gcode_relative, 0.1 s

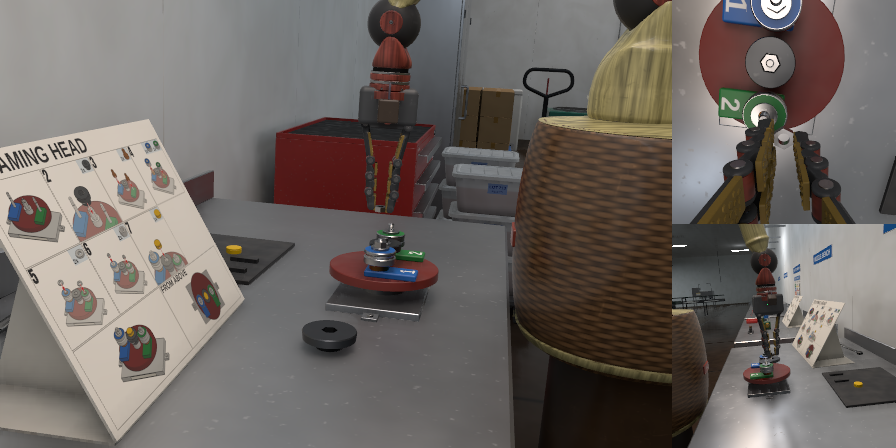R 417 -4 144, 1 -1 -100, 99 15 1, 16. Camera 264 1150 373, 19 -95 -23, -98 -20 5

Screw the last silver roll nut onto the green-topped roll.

G91 G1 X-4.0 Y1.9 Z-1.4 A-0.1 B0.1 C3.4 S6.7
